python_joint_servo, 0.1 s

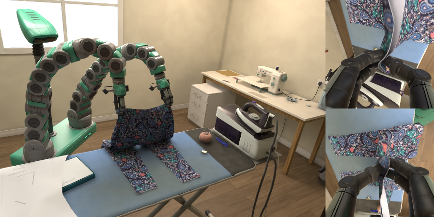R joints -25 4 9 14 -22 35 -120, 547 -164 278, 10 -4 -99, -68 72 -10, 0, tips 0 -1 144, 12 13 146, -12 14 145. L joints -14 12 0 8 2 29 -32, 749 28 281, 42 -13 -90, -60 70 -39, 0, tips 0 14 144, 12 1 145, -12 1 145. Camera 1015 -1205 805, -22 89 -40, 96 27 7
right.servo_j([-0.441, 0.071, 0.154, 0.243, -0.388, 0.615, -2.093])
right.gripper.move(0.000)
right.move_thumb(0.000, -0.001, 0.144)
right.move_index(0.012, 0.013, 0.146)
right.move_middle(-0.012, 0.014, 0.145)
left.servo_j([-0.242, 0.206, -0.004, 0.132, 0.030, 0.514, -0.555])
left.gripper.move(0.000)
left.move_thumb(0.000, 0.014, 0.144)
left.move_index(0.012, 0.001, 0.145)
left.move_middle(-0.012, 0.001, 0.145)

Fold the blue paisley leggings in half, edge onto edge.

right.servo_j([-0.417, 0.089, 0.186, 0.240, -0.409, 0.608, -2.142])
right.move_thumb(0.000, 0.021, 0.128)
right.move_index(0.012, -0.007, 0.136)
right.move_middle(-0.012, -0.003, 0.137)
left.servo_j([-0.253, 0.224, -0.007, 0.134, 0.041, 0.493, -0.545])
left.move_thumb(0.000, -0.008, 0.132)
left.move_index(0.012, 0.018, 0.135)
left.move_middle(-0.012, 0.018, 0.134)
